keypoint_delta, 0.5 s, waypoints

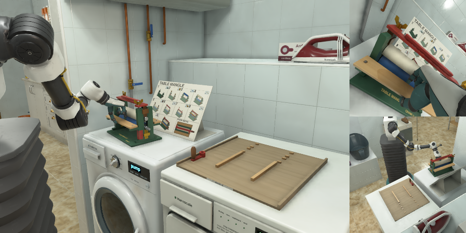R -291 348 1275, 15 98 10, 79 -18 59, 24, tips 15 19 125, 15 73 126, 6 45 63, -10 42 56, -22 42 51. Base. Camera 1306, -1 26 97, 100 2 0

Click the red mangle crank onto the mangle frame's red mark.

R499497499495501496506499504t500496500i500505500m500499509r500498506l501498506 B500500500
